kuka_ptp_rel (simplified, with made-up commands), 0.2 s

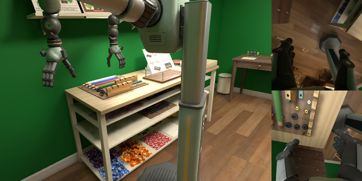R joints 112 33 -122 114 -64 10 -9, 478 -163 245, -1 2 -100, -100 6 1, 101, tips 0 -61 146, 23 57 147, 0 57 147, -23 57 147. L joints 131 66 -132 122 -78 11 -129, 427 369 293, 0 0 -100, 0 -100 0, 126, tips 0 76 145, 23 -74 147, 0 -74 147, -23 -74 147. Torso joints 851. Base. Camera -246 910 503, 44 -83 -34, -89 -45 -5

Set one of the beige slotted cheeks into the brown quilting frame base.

R: PTP_REL {A1 -1.14, A2 0.92, A3 -0.56, A4 -0.42, A5 0.59, A6 -0.80, A7 -0.03}
R: GRIP(86.0)
R: SET_thumb({thumb_x 0.0, thumb_y 3.6, thumb_z -0.8})
R: SET_index({index_x 0.0, index_y -6.4, index_z -1.0})
R: SET_middle({middle_x 0.0, middle_y -6.4, middle_z -1.0})
R: SET_ring({ring_x 0.0, ring_y -6.5, ring_z -1.0})
